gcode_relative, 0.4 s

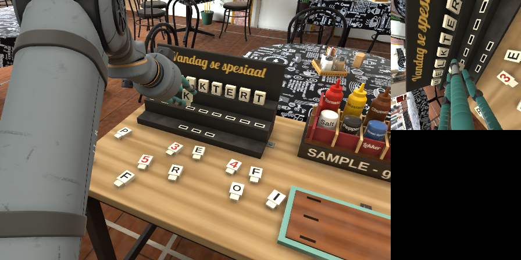R 777 78 133, 78 -1 -63, -31 -87 -38, 35. Base. Camera 153 -252 511, 74 35 -58, 43 -90 1

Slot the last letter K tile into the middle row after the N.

G91 G1 X16.3 Y-0.2 Z-12.3 A0.1 B-8.2 C0.2 S26.8
